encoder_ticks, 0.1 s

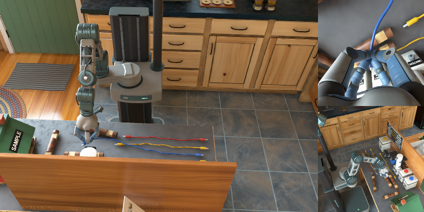R joints 79 -81 16 118 6 33 -11, 490 -178 118, 23 -8 -97, 96 18 21, 6, tips 0 -10 157, 10 0 158, 0 15 155, -16 0 155. Torso joints 591. Base. Camera 1458 170 1401, -68 0 -73, -1 100 1
2942,1127,2229,3392,2118,2420,1918,6,0,-10,157,10,0,158,0,15,155,-16,0,155,591,0,0,2048

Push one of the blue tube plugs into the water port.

2912,1125,2239,3376,2134,2431,1833,0,0,21,135,-32,0,119,0,-22,125,22,0,125,591,0,0,2048
